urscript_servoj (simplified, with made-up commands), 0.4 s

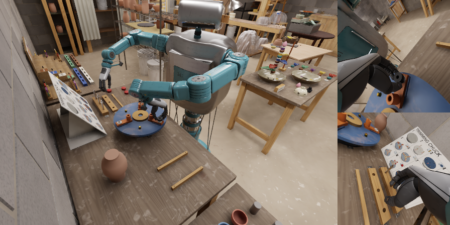R joints 113 102 -118 111 93 -43 -17, 399 -461 112, 0 0 -100, 92 39 0, 35, tips 15 22 124, 24 72 125, 6 71 126. L joints 95 1 -101 74 119 -103 -132, 386 18 120, -2 -3 -100, 91 -41 -1, 19, tips 15 -26 124, 24 -64 126, 7 -56 124. Torso joints 292. Base. Camera 910 509 706, -61 -50 -61, -65 76 3
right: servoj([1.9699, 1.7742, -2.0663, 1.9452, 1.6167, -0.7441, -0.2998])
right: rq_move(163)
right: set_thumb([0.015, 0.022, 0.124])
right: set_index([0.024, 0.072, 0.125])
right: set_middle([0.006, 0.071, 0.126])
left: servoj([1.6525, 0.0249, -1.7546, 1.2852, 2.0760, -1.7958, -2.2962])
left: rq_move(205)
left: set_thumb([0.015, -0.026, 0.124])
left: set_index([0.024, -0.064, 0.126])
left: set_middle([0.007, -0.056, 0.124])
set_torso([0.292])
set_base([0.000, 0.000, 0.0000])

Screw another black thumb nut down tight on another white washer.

right: servoj([1.9699, 1.7730, -2.0662, 1.9452, 1.6160, -0.7443, -0.2983])
right: set_thumb([0.015, 0.021, 0.124])
left: servoj([1.6518, 0.0262, -1.7530, 1.2866, 2.0742, -1.7973, -2.2952])
left: rq_move(246)
left: set_thumb([0.021, -0.037, 0.122])
left: set_index([0.022, -0.052, 0.122])
left: set_middle([0.006, -0.054, 0.123])
set_base([0.000, 0.000, -0.0002])
